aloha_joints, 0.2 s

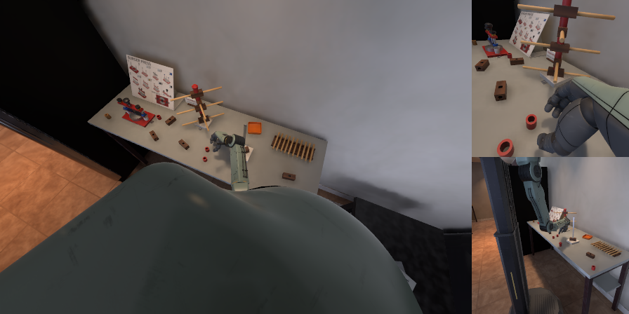R joints -48 13 76 33 -56 -8, 366 521 78, -39 27 -88, 58 82 0, 43, tips 19 25 149, 31 88 150, 8 87 149, -14 48 79. Torso joints 766. Base. Head 44 62. Camera 76 45 947, 34 32 -88, 69 -72 0
[-0.832, 0.234, 1.321, 0.574, -0.975, -0.140, 0.38, 0.019, 0.025, 0.149, 0.031, 0.088, 0.150, 0.008, 0.087, 0.149, -0.014, 0.048, 0.079, 0.766, 0.000, 0.000, 0.000, 0.768, 1.086]

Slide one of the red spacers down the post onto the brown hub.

[-0.839, 0.238, 1.265, 0.612, -0.923, -0.153, 0.38, 0.019, 0.025, 0.149, 0.031, 0.088, 0.150, 0.008, 0.088, 0.149, -0.014, 0.048, 0.079, 0.766, 0.000, 0.000, 0.000, 0.768, 1.086]
